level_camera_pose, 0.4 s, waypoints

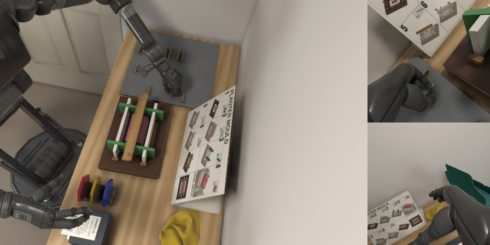R -202 766 203, 65 48 59, 68 -3 -73, 96, tips 15 -12 123, 21 106 124, 4 106 125, -13 107 122, -28 104 102. L 52 1127 776, 0 100 0, -86 0 50, 5, tips 15 -33 124, 16 -60 125, 6 -44 73, -10 -40 65, -21 -39 59. Base. Camera 1151, 9 87 48, 100 -10 0
R449692301565548559568497427096t500500500i500500500m500500500r500500500l500500500 L513782444500600500414500550005t500500500i500500500m500500500r500500500l500500500 B500500500

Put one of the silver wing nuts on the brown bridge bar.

L513777443501600500414501550000t500493499i501506499m500500496r500500496l500500496
